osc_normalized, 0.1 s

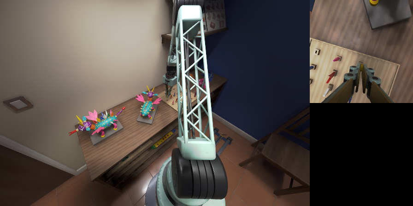R 649 -510 83, 1 0 -100, 98 19 1, 5. Camera 44 159 832, 56 -45 -70, -63 -78 0

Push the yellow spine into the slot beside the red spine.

[0.013, 0.024, 0.039, 0.002, -0.008, 0.117, 1.00]
